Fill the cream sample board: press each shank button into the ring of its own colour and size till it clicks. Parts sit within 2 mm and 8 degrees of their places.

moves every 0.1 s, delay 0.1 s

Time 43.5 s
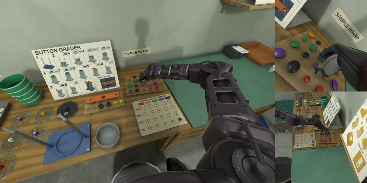C551 R512637376500600500470500595023t513521604i520557606m505557605r492534555l482533550e569566316 E480551

R500513499i500494500m500496500
Rt500504500i500494499m500495500
Rt500504500i500494500
Ri500494500m500495500
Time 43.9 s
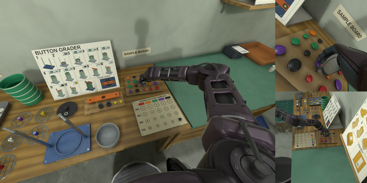C551 R512640376500600500470500595012t513526605i520550605m505552605r492534555l482533550e568568316 E480551

R499501499t500499500i499500500m500495500
Rm500495500
Rt500502499i499500499m500499500
R500500498t501508499i499494499m500499499
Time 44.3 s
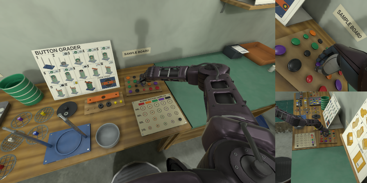C551 R512640376500600500470499595010t512525605i520549606m506547606r492534555l482533550e568568316 E480551

R500495498t501511497i499492498m500498498r500500498l501500498
R500489498
R502485493500499500500t501508498m499496498r500500497
R507484485500497500500l500500498
